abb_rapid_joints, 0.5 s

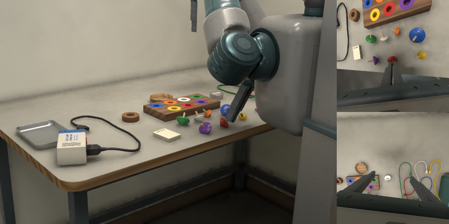R joints 115 14 -102 60 -66 98 -135, 716 -96 263, 0 0 -100, 0 -100 0, 128. L joints 132 -14 -121 140 107 -56 144, 300 71 37, 13 40 -91, 26 -90 -36, 5. Torso joints 557. Camera -816 885 519, 84 -44 -32, -46 -89 1
T_ROB_R: MoveAbsJ [115.4,13.6,-102.1,59.7,-66.0,97.5,-135.0], vmax, fine, tool0;
T_ROB_R: g_MoveTo 128.0;
T_ROB_L: MoveAbsJ [131.7,-13.6,-121.3,140.4,106.8,-56.4,143.7], vmax, fine, tool0;
T_ROB_L: g_MoveTo 4.8;
Set_torso [557.0];

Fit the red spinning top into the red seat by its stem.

T_ROB_L: MoveAbsJ [133.3,-9.9,-119.5,140.6,109.7,-57.3,140.7], vmax, fine, tool0;
T_ROB_L: g_MoveTo 0.0;
